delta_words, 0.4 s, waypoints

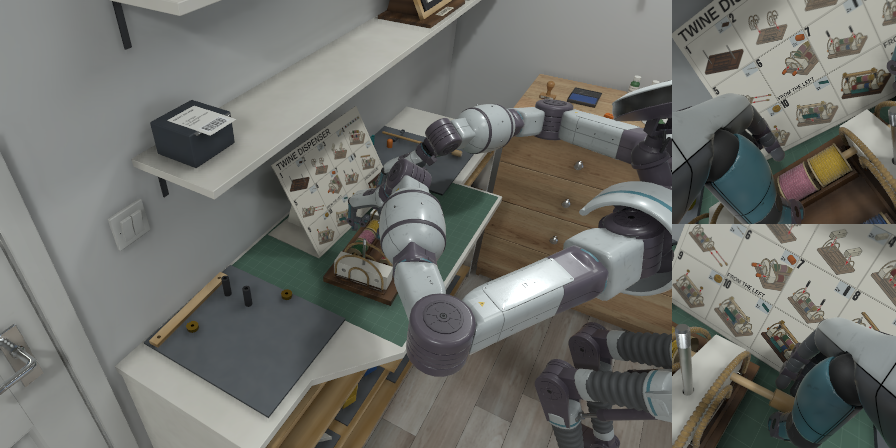R 174 976 1332, -7 99 -15, -91 1 42, 31, tips 21 33 153, 30 84 155, 6 84 154. L 79 940 1142, 0 100 2, 87 1 -49, 35, tips 21 -20 153, 21 -96 155, 9 -54 92. Base. Camera 1034, 0 63 78, 100 1 0

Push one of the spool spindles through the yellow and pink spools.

R near 1 open 1t500500500i500500500m500499500 L right 16 up 79 near 76 tipaway 7 cw 27 tipleft 7t500500500i500500500m500500500 B500500500
